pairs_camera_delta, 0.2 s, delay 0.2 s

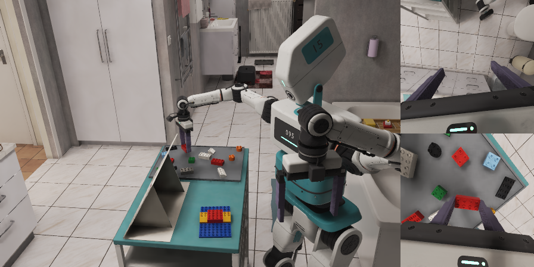R -77 74 2052, 5 90 44, -43 -37 82, 62. L 273 202 961, 6 90 44, 99 -10 7, 128. Base. Camera 1016, -6 -90 -44

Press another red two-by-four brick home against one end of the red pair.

R: position x=+54 y=+19 z=-72 rotation rx=-0.5 ry=-6.7 rz=-3.4 grip=-10 | L: position x=+0 y=+0 z=+0 | base forward=+0 left=+0 turn_left=+0.0
